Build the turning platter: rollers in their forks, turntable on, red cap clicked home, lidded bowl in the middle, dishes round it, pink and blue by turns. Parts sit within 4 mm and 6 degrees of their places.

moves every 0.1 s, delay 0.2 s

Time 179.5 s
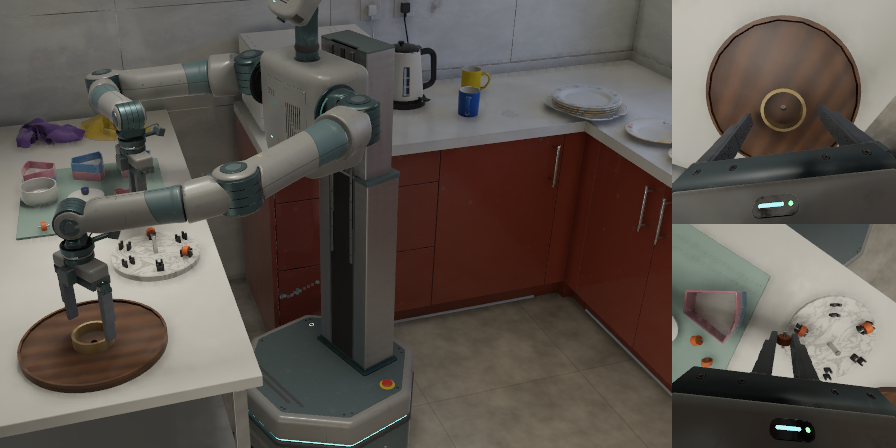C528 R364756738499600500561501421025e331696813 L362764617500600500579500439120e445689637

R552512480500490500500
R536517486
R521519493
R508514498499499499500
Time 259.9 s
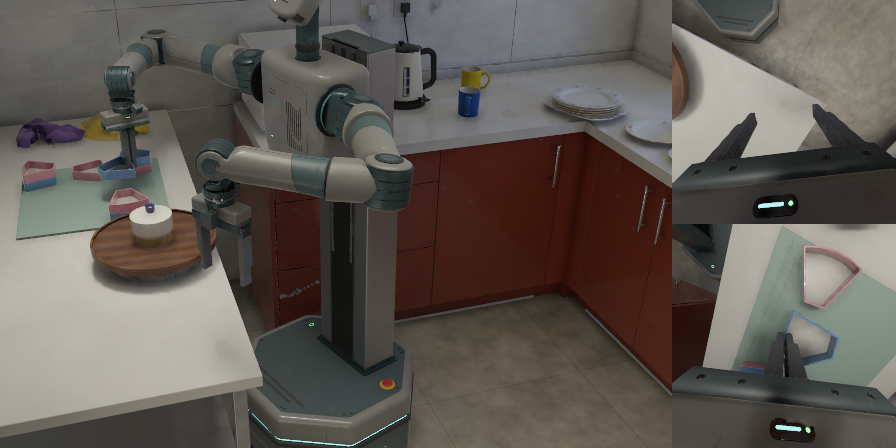C528 R346752800500600500417500445004e354687884 L437735623500600500579500439104e521675615

R547498448500486500500
R548499448499486499500e467505424
R548499449499486499500e471503420
R547498449499486500500
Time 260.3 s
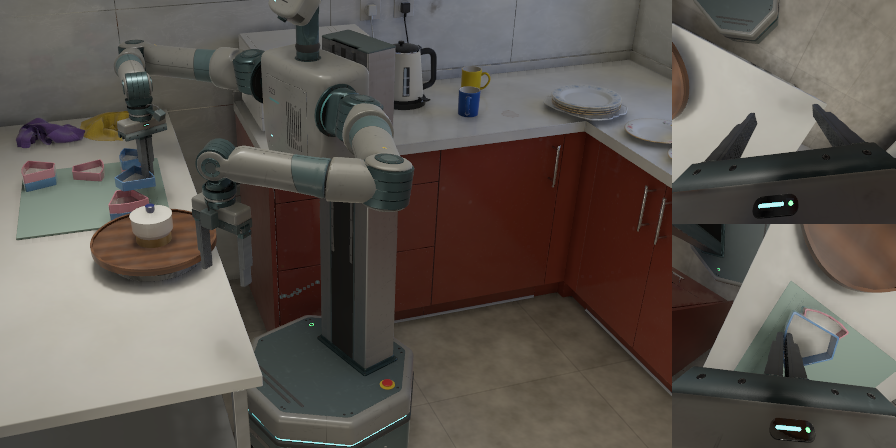C528 R363751782500600501427500432004e341690863 L437735623500600500579500439104e521675615

R547498449500486500500
R547498449500486500500
R546500451499486500500
R542503455499487500500e502505419
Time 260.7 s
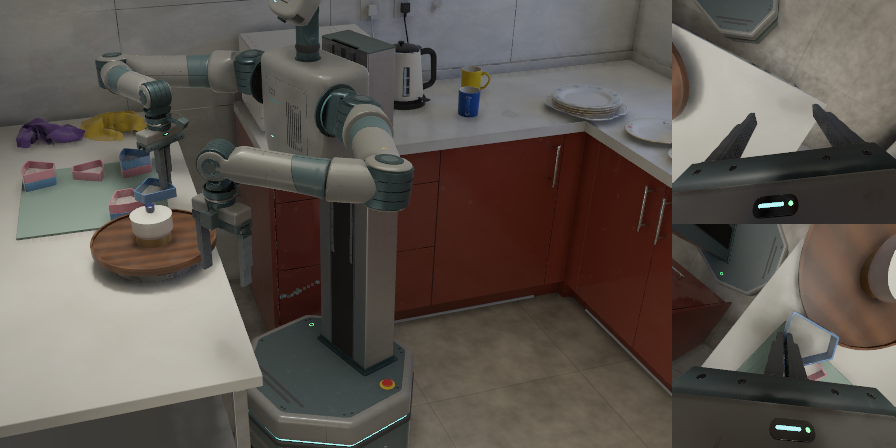C528 R379751764500600501439500420004e332691833 L437735623500600500579500439104e521675615

R532507466499491500500e504507441
R522510478499495499500e505508463
R511508490499498499500
hold
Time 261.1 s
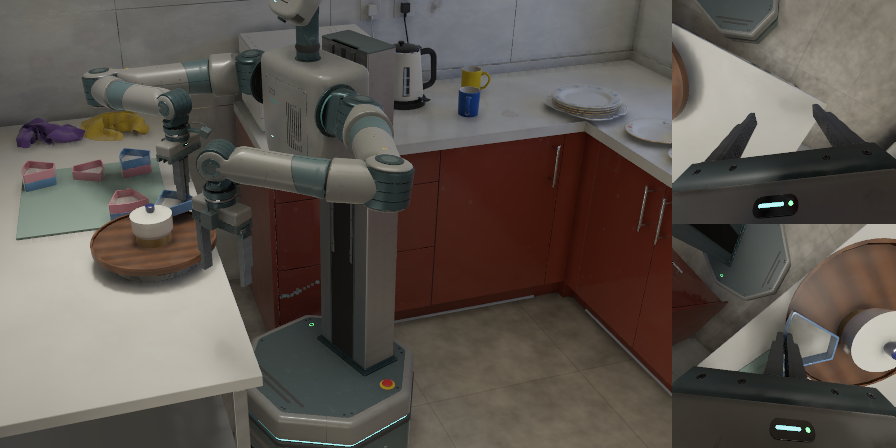C528 R393752748499600501452500412004e332692804 L437735623500600500579500439104e521675615

R501500500
hold
hold
hold
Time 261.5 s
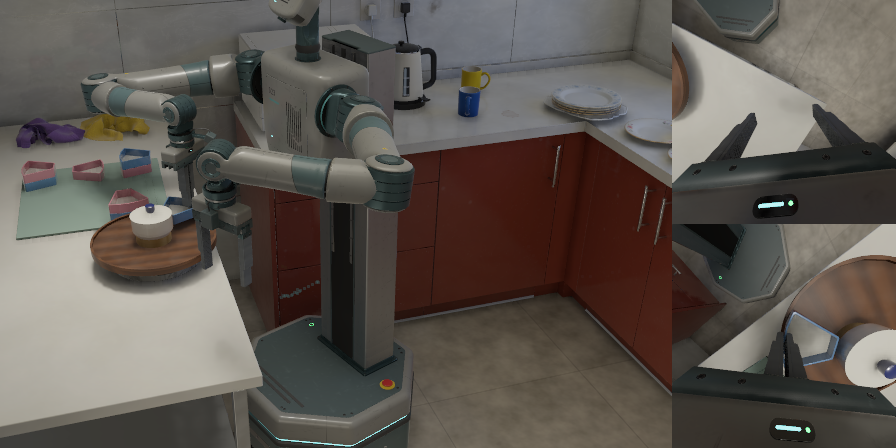C528 R396754745500600500454500411004e332694800 L437735623500600500579500439104e521675615

hold
hold
R499499503
hold
hold
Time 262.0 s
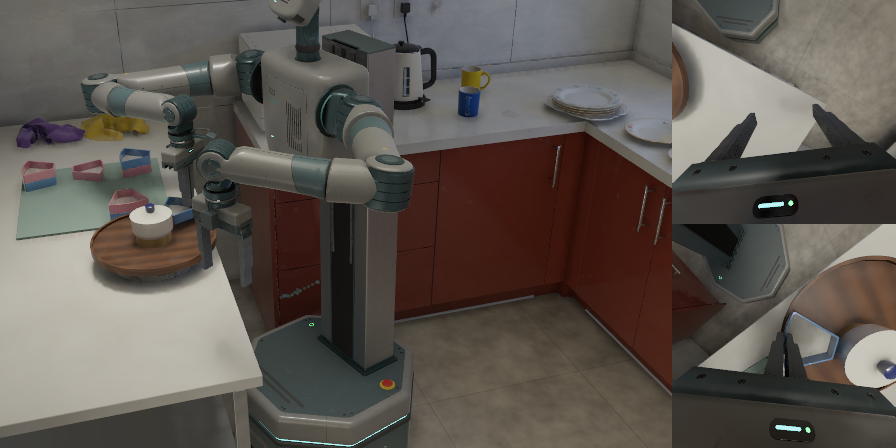C528 R396754745500600500454500411004e332694800 L437735623500600500579500439104e521675615

hold
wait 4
R500505499
R500510498499501501500
R500513498
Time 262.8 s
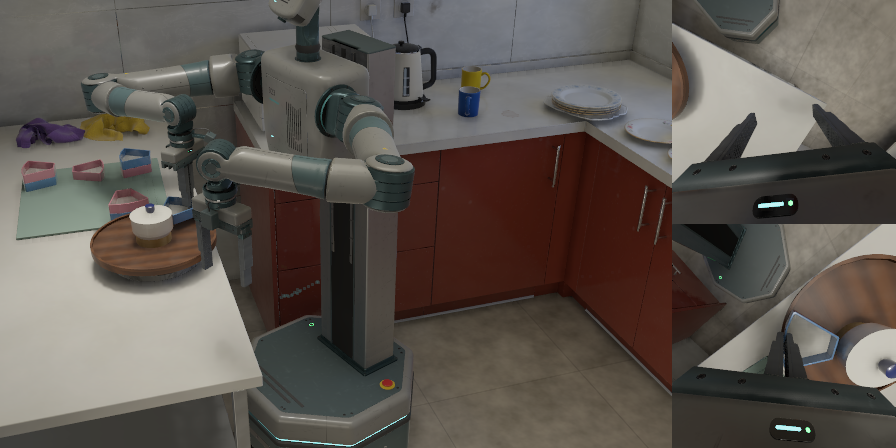C528 R395754745500600500454500411004e332694801 L437735623500600500579500439104e521675615

R500512500
R500507501
hold
hold
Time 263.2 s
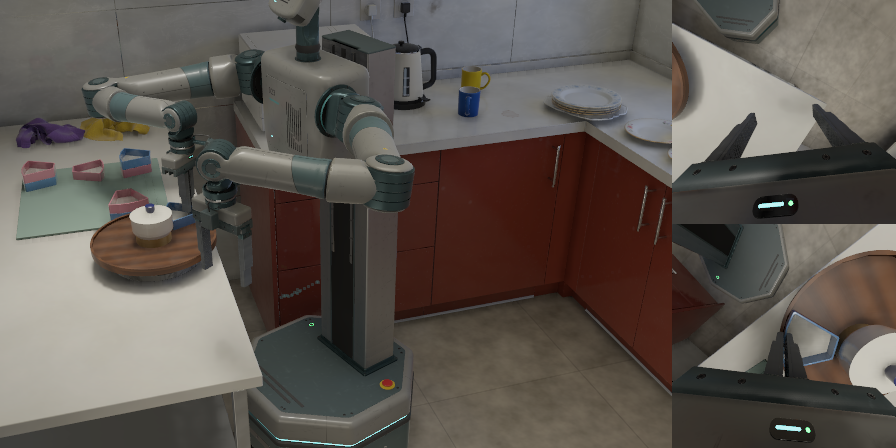C528 R395759744500600500453500412004e333697800 L437735623500600500579500439104e521675615

hold
R500500501500500500513
hold
hold
hold
